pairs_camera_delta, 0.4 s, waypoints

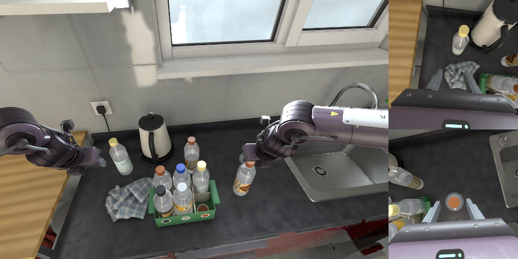R 207 106 623, -1 37 93, 100 -3 2, 62. L -340 118 585, -7 36 93, 99 -11 11, 52. Base. Head 0 44. Camera 1531, 0 -72 -69

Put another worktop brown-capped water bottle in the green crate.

R: position x=+2 y=+17 z=+23 grip=-17 | L: position x=+0 y=+0 z=+1 rotation rx=+0.0 ry=+0.1 rz=+0.0 | base forward=+0 left=+0 turn_left=+0.0 | head pan=+0.1 tilt=+0.0
